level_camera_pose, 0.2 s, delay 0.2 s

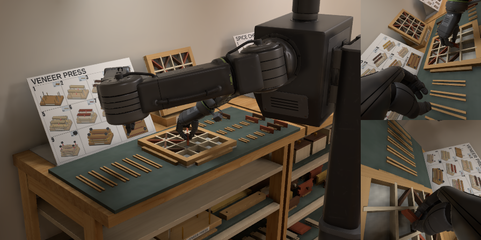R 23 640 1552, -4 96 26, -100 -4 1, 2, tips 11 30 105, 17 44 104, 3 45 103, -8 33 56, -18 33 51. L -150 541 1381, 0 100 0, -2 0 -100, 13, tips 13 -27 105, 20 -52 106, 5 -52 105, -8 -34 56, -18 -33 50. Base. Camera 705, 0 35 94, 100 0 0
R506660638496596526400496501002t500500500i500500500m500500500r500500500l500500500 L462635595500600500498500400013t500500500i500500500m500500500r500500500l500500500 B500500500

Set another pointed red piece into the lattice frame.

R506661638497595532401494508000t499506498i501498499m500497499
